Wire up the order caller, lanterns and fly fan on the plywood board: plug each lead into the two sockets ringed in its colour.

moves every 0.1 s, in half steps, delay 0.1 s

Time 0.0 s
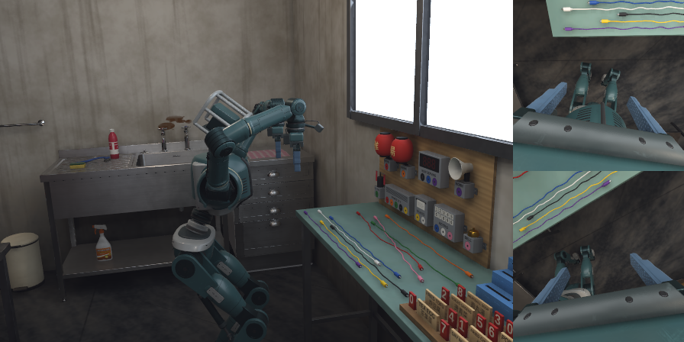C513 R538594663501600500496500400110e472564636 L525599756500600500496500400110e511558829

hold
R500494500 L500494500
R500482500e500482500 L500482500e500482500
R500464500e500464500 L500464500e500464500
R500452500e500454502 L500452500e500454500
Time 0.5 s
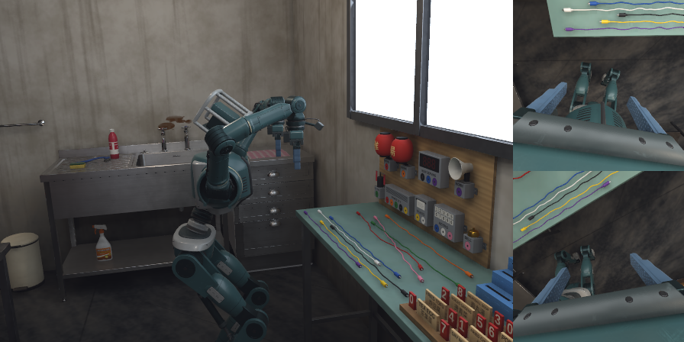C513 R538591663501600500496500400110e472562636 L525596756500600500496500400110e511557829

R500450500e500454502 L500450500e500456498
R500454500e500456502 L500454500e500458500
R500458500e500458500 L500458500e500458500
R500464500e500460498 L500464500e500460502
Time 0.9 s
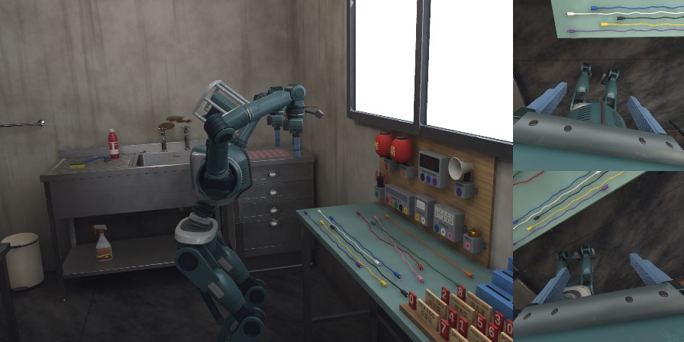C513 R538580663501600500496500400110e472553636 L525586756500600500496500400110e511547829

R500478500e499468494 L500478500e502466502
R500492500
L500500500
hold
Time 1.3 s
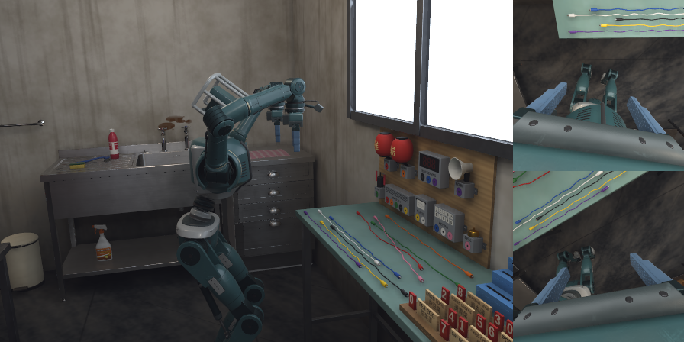C513 R538576663501600500496500400110e472546635 L525582756500600500496500400110e511540829

hold
hold
B501499500
B502497502
B505492504
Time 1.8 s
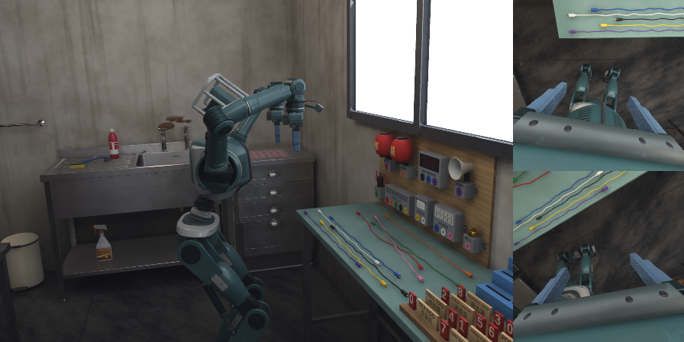C513 R538576663501600500496500400110e472546635 L525582756500600500496500400110e511541829

B509488506
B512483508
B514480509
B517476511
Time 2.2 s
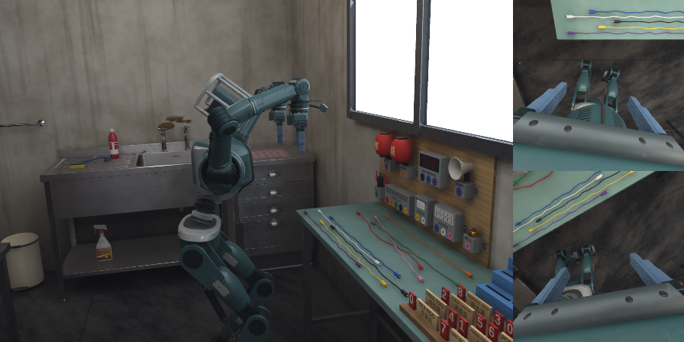C513 R542576660501600500498500400110e477546631 L528582753501600500498500400110e513541825

B520473513
B522470515
B523468516
B525466517
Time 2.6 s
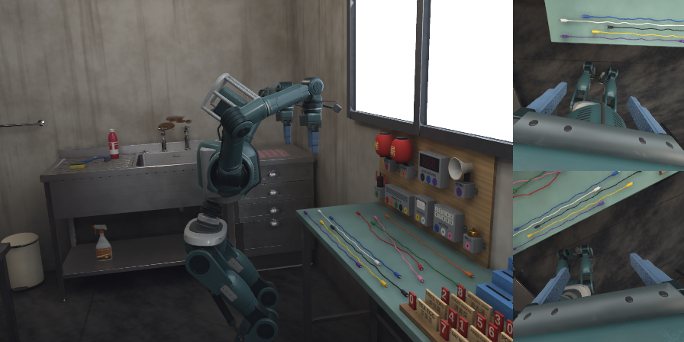C513 R554576651501600500501500400110e489546620 L536582744501600500501500400110e518541816

B526464517
B527463518
B527463518
B528462518
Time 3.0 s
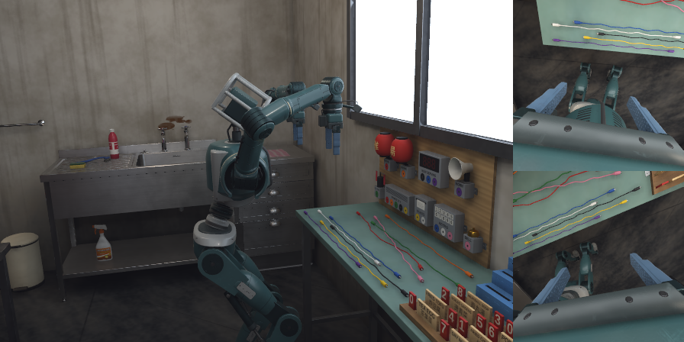C513 R569576641501600500507500400110e506546606 L547582732501600500507500400110e525541803

B528462518
B527463518
B525465517
B524467516
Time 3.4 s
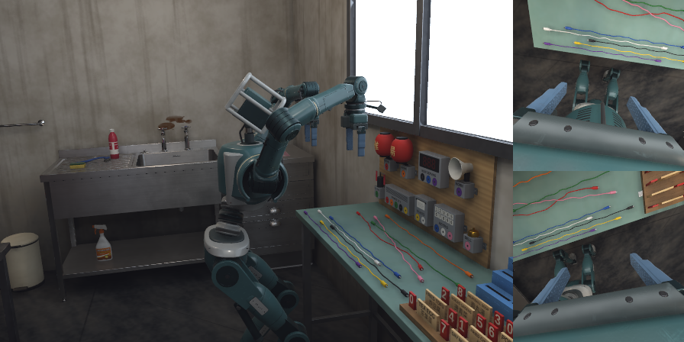C513 R586576630501600500512500401110e525546593 L559582720500600500512500401110e533541790

B523468516
B521472514
B519474512
B516478511
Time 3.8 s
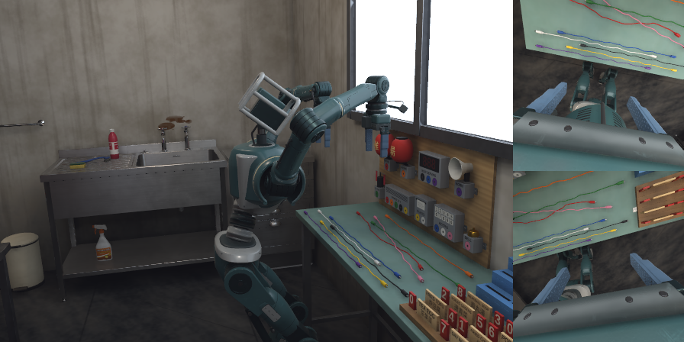C513 R601576623501600500517500401110e542546582 L569582711500600500517500401110e541541780

B513481509
B510486507
B508489505
B505494503
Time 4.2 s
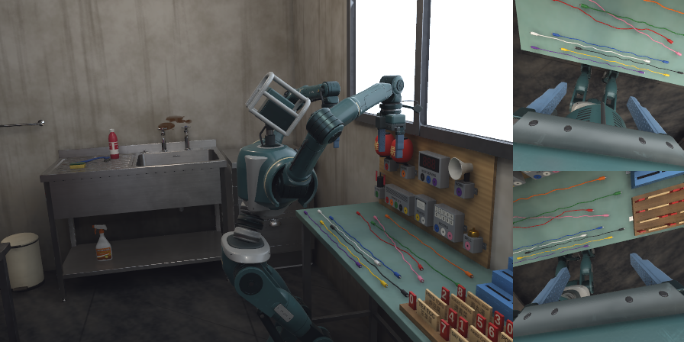C513 R610576618501600500519500402110e552546576 L576582706500600500519500402110e545541774

hold
hold
hold
E507506
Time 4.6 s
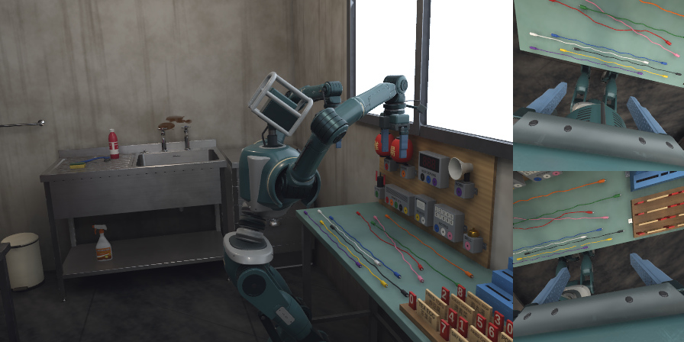C513 R612576618501600500520500402110e554546575 L577582705501600500520500402110e546541772

E521517
E530524
E525521
hold
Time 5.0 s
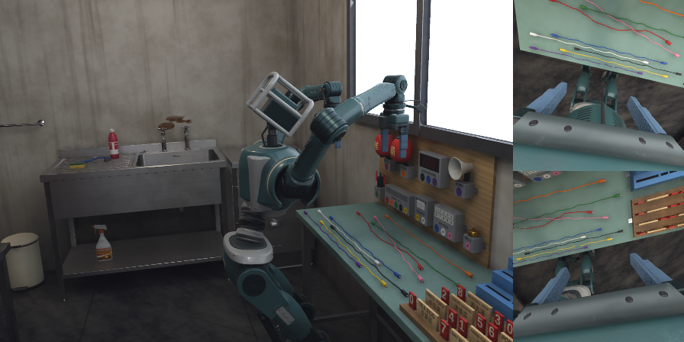C513 R612576618501600500520500402110e554546575 L577582705501600500520500402110e546541772

hold
hold
hold
hold
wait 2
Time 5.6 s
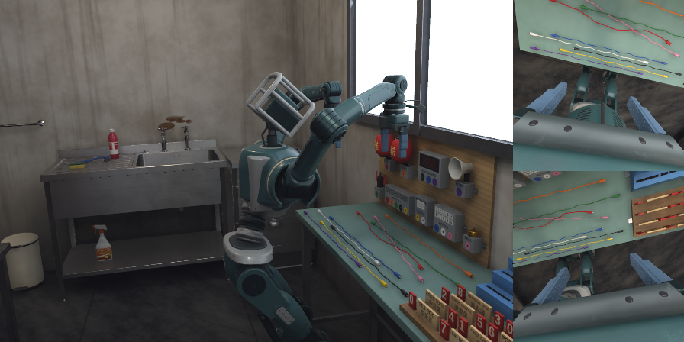C513 R612576618501600500520500402110e554546575 L577582705501600500520500402110e546541772

R500500498
R502500490500504498500
R502502478500508498500
R502504466499514496500
R503504454499518494500e477512481
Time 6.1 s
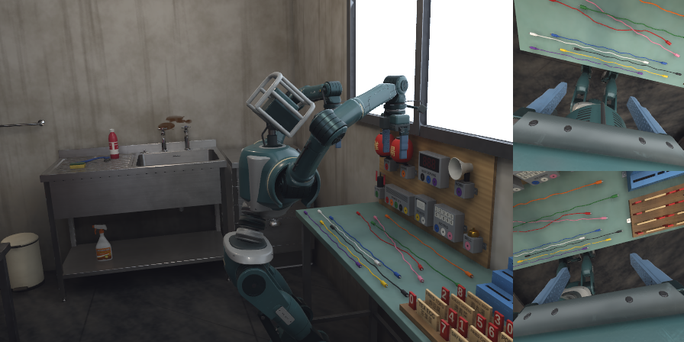C513 R612577614502600500516500401110e553547574 L577582705501600500520500402110e546541772

R503506443500520492500e472514476
R503512433500524492500e471522472
R502518425500528492500e470530468
R499524418502532492500e470536466
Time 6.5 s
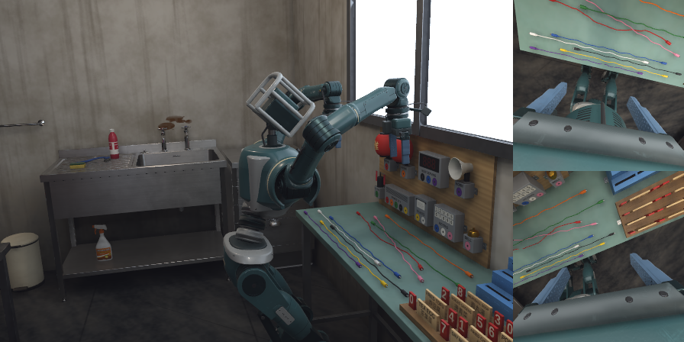C513 R613578602508600499499499400110e548551569 L577582705501600500520500402110e546541773

R498530416502534492500e468542463
R498538414501534494500e473548462
R500548416503532494500e477554463
R501558423503532494500e478560465
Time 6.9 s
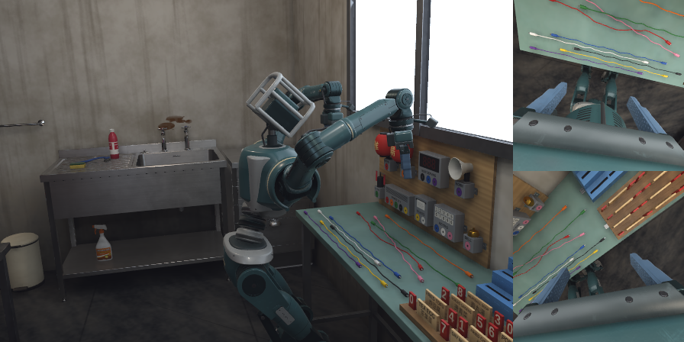C513 R613584585513599499477501403110e542560561 L577582705501600500520500402110e546541772

R503566429503530496500e486568467
R507572440502528498500e495570471
R515580454500526498500e505572474
R522582468500524498500e512572480
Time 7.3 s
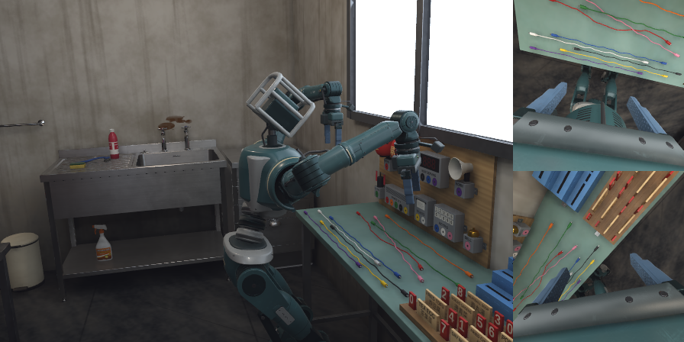C513 R614600568516599498453506412110e539575553 L577582705501600500520500402110e546541773

R528580483498518498500e521570486
R535578499496514497500e532570490
R546572513494510497500e544564496
R552562526493508495500e551552502
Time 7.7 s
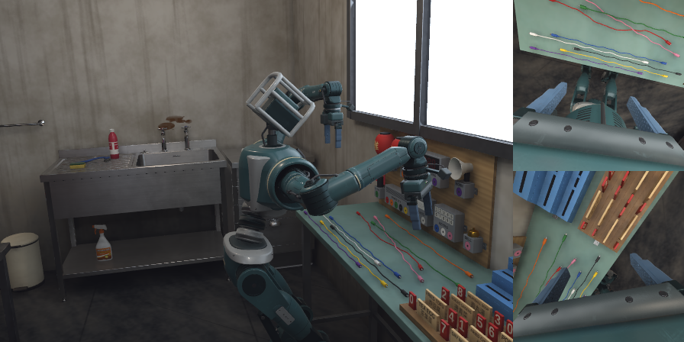C513 R621617565517598496442507419110e543590550 L577582705501600500520500402110e546541773

R554554535489506494500e555548509
R556542539487508491500e559540513
R557534542483508491500e558524517 Le502498500
R557522543482506488500e558514517
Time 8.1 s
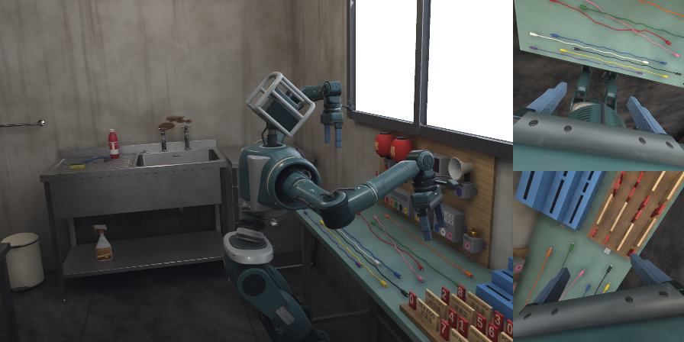C513 R632628573521597487438503422110e555601552 L577582705501600500520500402110e546540773

R562508551479504484500e561506522
R560500550479502482500e559498523
R553490545479502480500e548490524 Le500502500
R547482544480502478500e546486523
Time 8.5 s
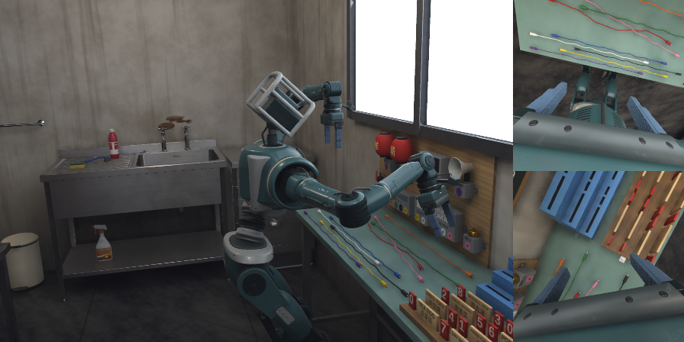C513 R645630583531591472435499424110e567602557 L577582705501600500520500402110e547540773

R543476541480500478500e540480524 Le500500500
R540474538482500478500e534478523
R536470533482500478500e534476525
R531470530483500481500e528476522
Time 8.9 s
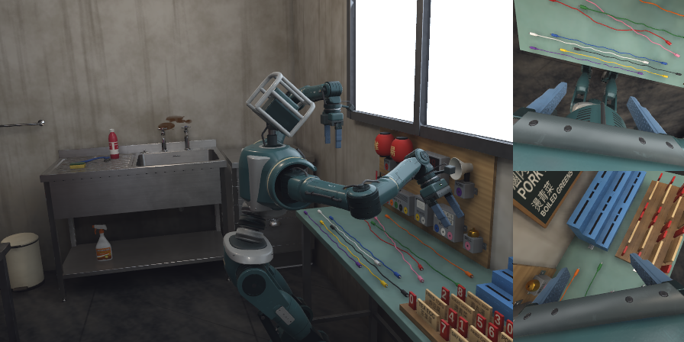C513 R654625591545580460435499424110e576598562 L577582705501600500520500402110e547541773

R524470525485498483500e519478516
R521472520489498484500e514480513
R517476518490500486500e514484513
R512482512492500490500e510486510
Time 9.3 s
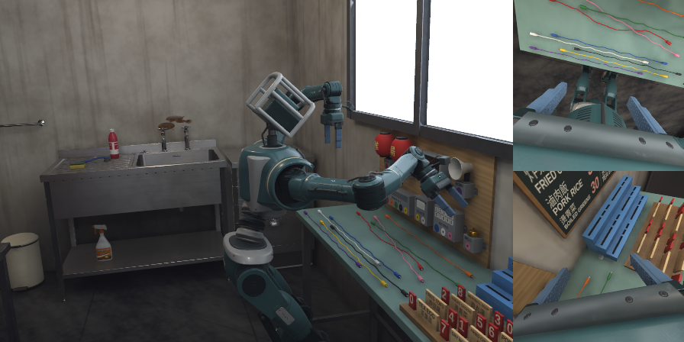C513 R659619597555569453435500424110e581593566 L577582705501600500520500402110e546541773

R508488510495498493500e507490507
R505492505497500495500e500494500
hold
R500500500500500500500
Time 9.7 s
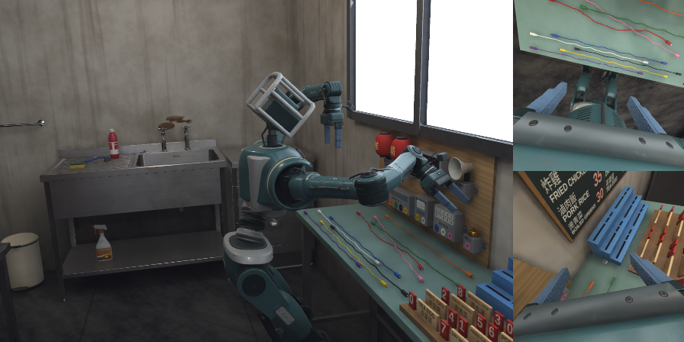C513 R661616599558564450435500424110e583591568 L577582705501600500520500402110e546541773

hold
hold
R498504500500500500460 L511512506503494494460
R498510500500502500460 L522528512509486487460
R498516502500504500460 L531540518512478482460
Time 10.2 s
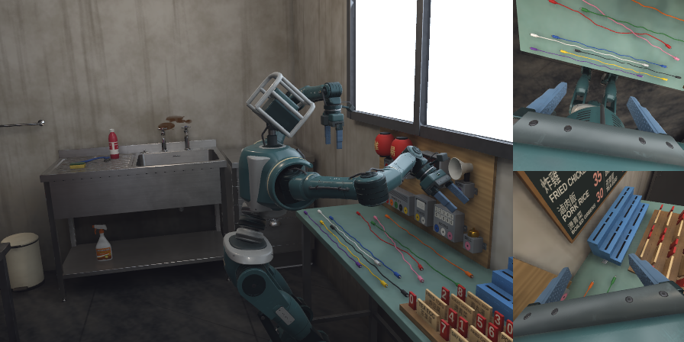C513 R660617598558564450435500424101e583591568 L579584706503600502523501403106e546541773

R498518502500504500460 L539548522514474480460e491490492
R498518502500504500460 L543554522514472478460
R498518502500506500460 L543554522516472479460
R498520502500506500460 L542554524518472481460
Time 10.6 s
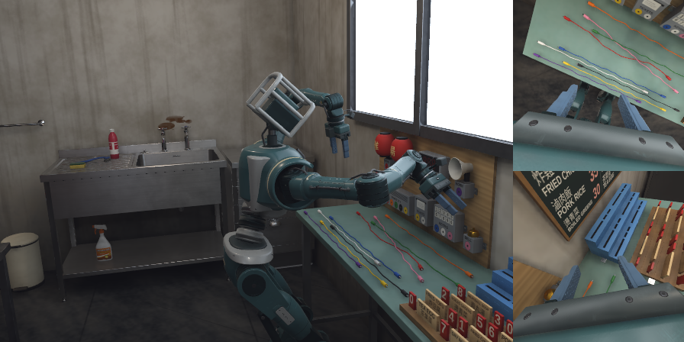C513 R660620599556564448432500426065e583592568 L587594711517598514542506409070e545539771

R496522501500506500467 L544556527518470481460
R496522501500506500500 L544558527518470481465
R496522501500506500500 L546558525518470483500e523494454
R498524502500506500500 L546558525517470485500e527498446
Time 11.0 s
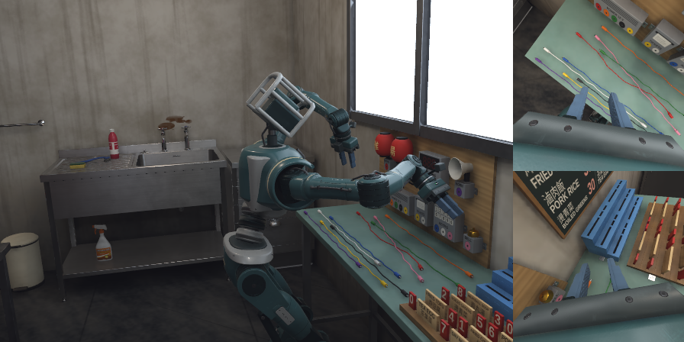C513 R659625599554564446429500430029e585593569 L597607716524592532562510422034e549538765

R498526502500506500500 L546560527519470485500
R498528502500506500500 L544562527519470487500
R495528503500506500500 L546562527517468487500
R495532503500508500500 L546564527516468489500
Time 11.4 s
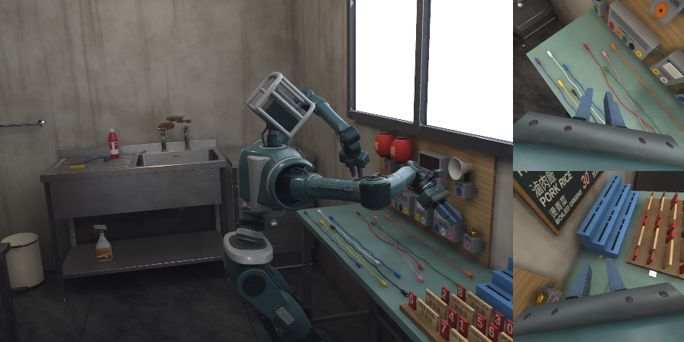C513 R658631599551564443426500433027e586595570 L606620722523584550580513441021e556540753

R496534501500508500500 L544564527516468489500
R496540501500510500500 L545568529516466489500e557554458
R494544501500510500500 L543568529514466490500e566576484
R496548501500510500500 L543570529512466490500e572596508
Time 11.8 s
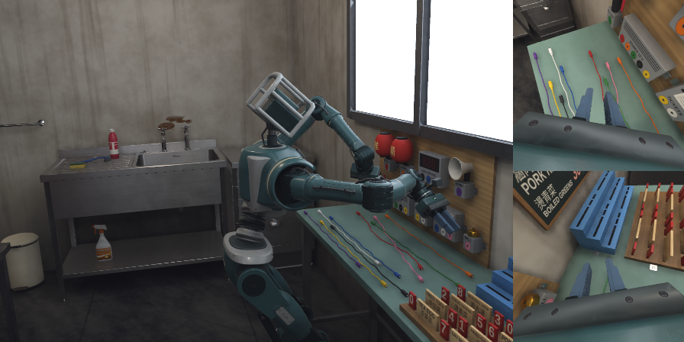C513 R657639600547564440421500438027e588597572 L616634728515575564593512464021e568549742

R496550501500512500500 L541570528510466490500e562596506
R494556501500512500500 L539570528510464490500e549594497
R494562497500514500500 L539572528510464490500e542596492
R499568494500514500500 L533576531510464490500e534596492
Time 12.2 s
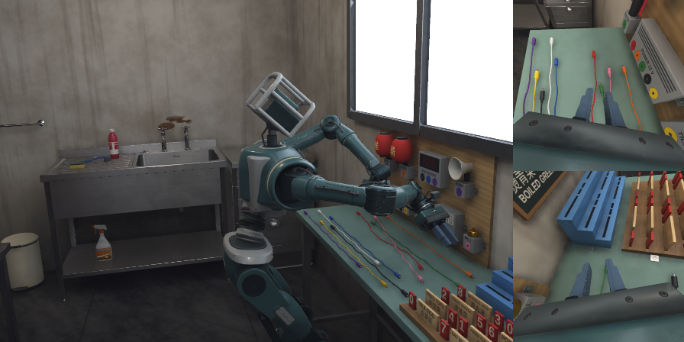C513 R656650600542564436416500445027e591601574 L625650735501569573599507492021e581569743

R502570490500514500500 L525574531508466489500e527594495
R503560486500512500500 L514562525505472493500e516576499
R505544487500508500500 L504544519505480495500
R502522492 L500524510
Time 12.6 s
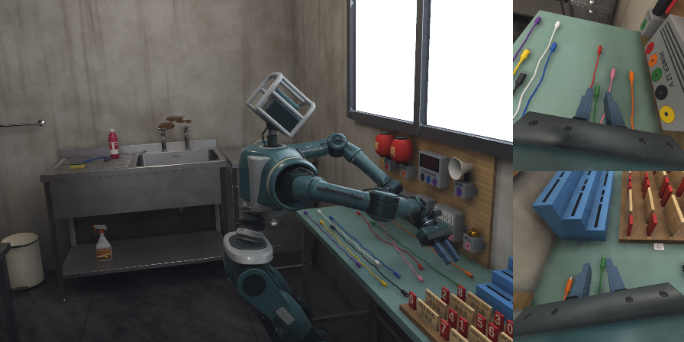C513 R657664598535564432411500454027e593607578 L630664741487565575599501516021e587589742

R500506498500502500500 L500508502500498498500
hold
hold
R505530487502502500500 L499528516500502500500
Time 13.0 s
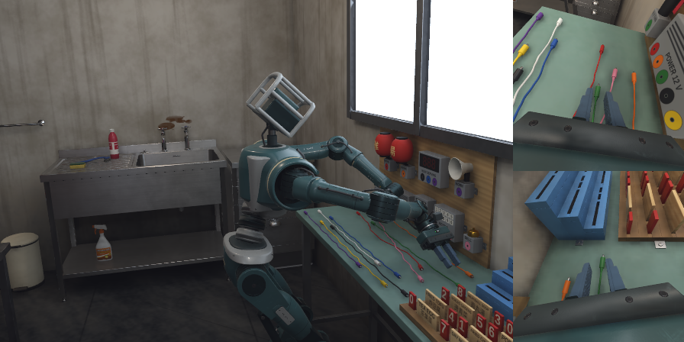C513 R657666597534564431411500455027e594608579 L629666741486564575598500518021e588592741

R507560473502504500500 L498554530e503544525
R510566471 L498562530e501550527
R510550481 L498548522
R507534487 L497532516
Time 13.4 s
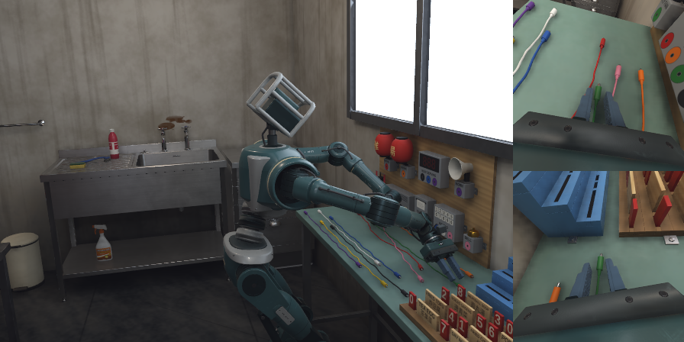C513 R659677592533565431410500457027e594612579 L629676747487564575598500517021e588599745

R504520491 L498520510
R501510496 L499512504e499512506
Le499506504
hold
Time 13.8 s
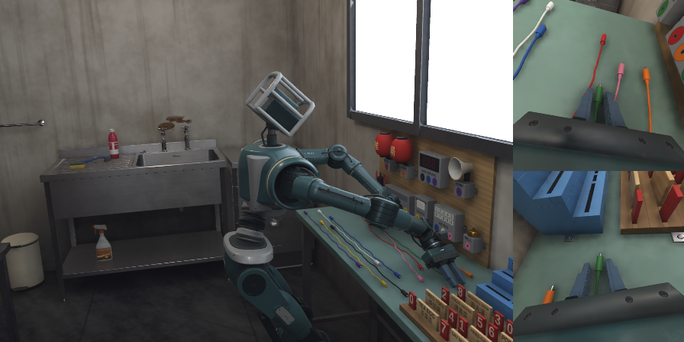C513 R659680591533565431410500457027e594613580 L629679748487564576598499517021e588602746

R500506498500500500473 L500504500500500502479
hold
hold
hold
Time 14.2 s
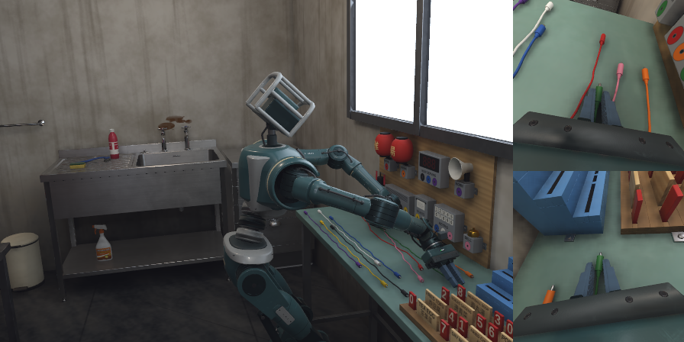C513 R659680591534564431410501457014e594614580 L629679748487564576599499517012e588602746

hold
hold
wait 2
R496484497500502502500 L496482499
R491460496 L490458498
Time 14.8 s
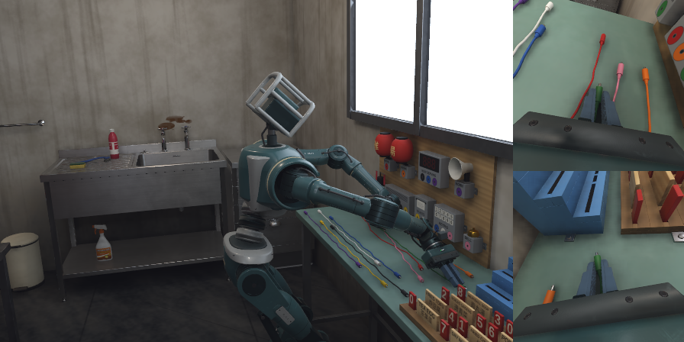C513 R659680591533564431410501457012e594614580 L629679748487564576599500517011e588602746

R476432495500504500500 L480432496
R459422492500508500500 L465424491500502500500
R439434488500514500500 L445434487
R421454485500518500500 L430454484
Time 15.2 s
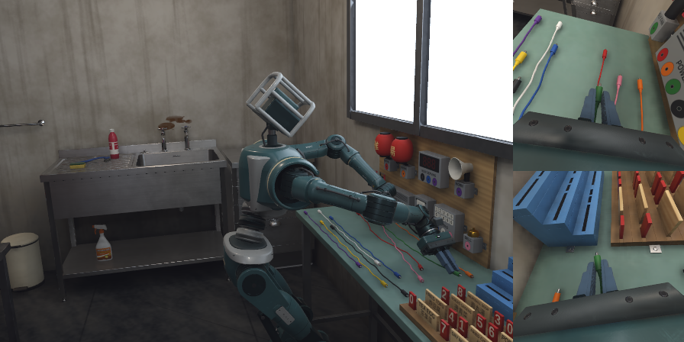C513 R653666590530565430408500461012e591608575 L623665747488565575599500516011e587592750

R412486483500518500500 L421486485500500500500
R410518481500518502500 L421516485
R426552484498514502500 L433550487
R447570488500512500500 L451570491500500502500
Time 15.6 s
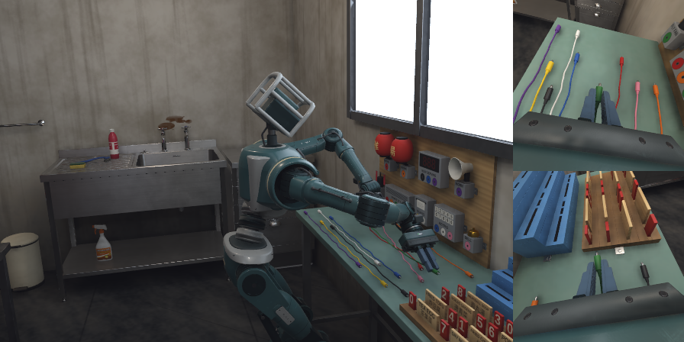C513 R634665586521565427404500472012e583607568 L607665743489565575599499515011e585585756

R471568492 L473568495
R486554497 L488554500
R496534499 L498534500
R500518500500500500512 L500518500500502500512
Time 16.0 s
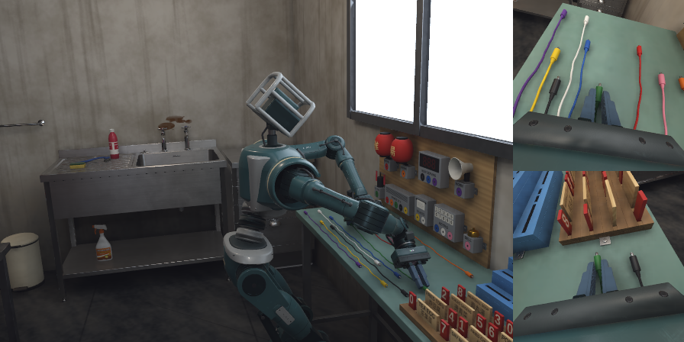C513 R629678585518565426403500476012e582612567 L602678743488565576599500515011e586593754

L500508500
R500502500 L500502500500500500500
hold
L500500500
